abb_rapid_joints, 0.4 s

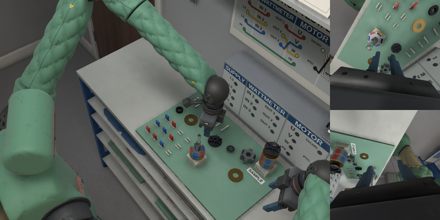R joints -36 112 47 107 136 -94 88, 618 -423 211, -27 37 -89, -81 -59 0, 68. L joints 141 10 -127 108 -42 60 13, 627 -105 169, 0 1 -100, 82 58 0, 28. Torso joints 512. Camera 94 -678 1246, 33 53 -78, 85 -53 0
T_ROB_R: MoveAbsJ [-36.5,112.1,47.0,107.4,135.9,-93.6,88.2], vmax, fine, tool0;
T_ROB_R: g_MoveTo 68.2;
T_ROB_L: MoveAbsJ [141.0,9.8,-126.6,108.0,-42.4,60.4,13.1], vmax, fine, tool0;
T_ROB_L: g_MoveTo 28.3;
Set_torso [511.6];

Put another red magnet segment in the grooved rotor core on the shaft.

T_ROB_R: MoveAbsJ [-36.4,112.0,47.0,107.4,135.9,-93.7,88.1], vmax, fine, tool0;
T_ROB_L: MoveAbsJ [135.5,20.3,-120.5,114.1,-53.4,66.1,-26.5], vmax, fine, tool0;
